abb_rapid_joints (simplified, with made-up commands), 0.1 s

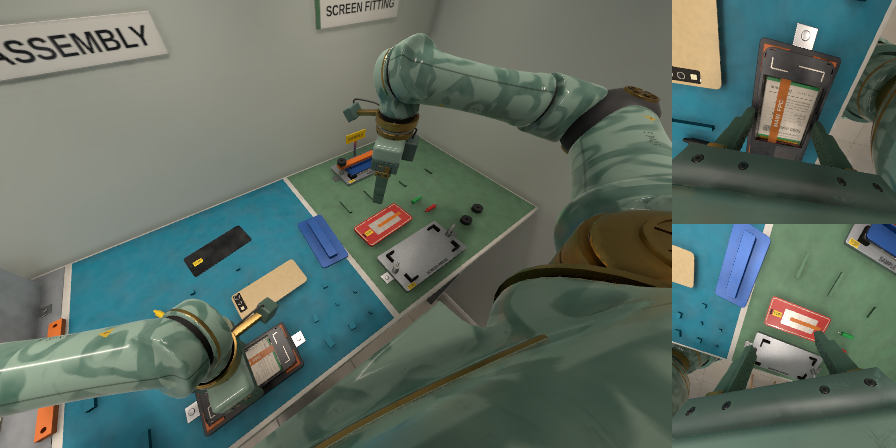R joints 87 73 -71 123 133 -122 -126, 403 -334 999, 1 0 -100, 61 -79 1, 80. L joints 83 23 -103 133 98 -104 56, 277 60 852, 0 -1 -100, -100 -1 0, 75. Torso joints 299. Base. Camera 145 -42 1328, 52 -35 -78, -55 -83 0
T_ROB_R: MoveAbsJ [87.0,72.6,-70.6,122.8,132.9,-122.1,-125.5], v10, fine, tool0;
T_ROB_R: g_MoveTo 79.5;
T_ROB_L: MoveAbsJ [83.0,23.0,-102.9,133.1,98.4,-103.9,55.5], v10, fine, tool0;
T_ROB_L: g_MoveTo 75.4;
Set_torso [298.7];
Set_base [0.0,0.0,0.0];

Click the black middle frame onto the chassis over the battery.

T_ROB_L: MoveAbsJ [82.5,23.1,-103.1,132.6,97.7,-103.7,55.2], v20, fine, tool0;
T_ROB_L: g_MoveTo 60.4;
Set_base [-0.1,0.0,0.0];
